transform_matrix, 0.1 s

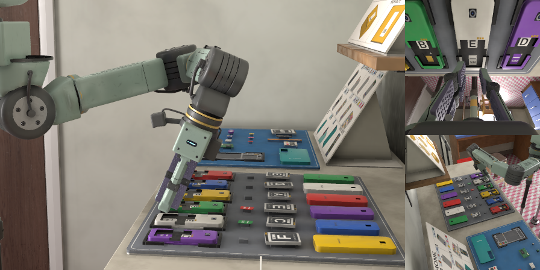R 527 -189 53, -39 5 -92, -14 -99 0, 25. Base. Camera 551 -1239 369, 3 98 -19, 100 -3 1
matrix: 0.912 -0.139 -0.385 0.527 -0.128 -0.990 0.055 -0.189 -0.389 -0.001 -0.921 0.053; gripper: 0.025
base: 0.000 0.000 0.000

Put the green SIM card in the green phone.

matrix: 0.913 -0.143 -0.381 0.538 -0.132 -0.990 0.057 -0.191 -0.385 -0.001 -0.923 0.057
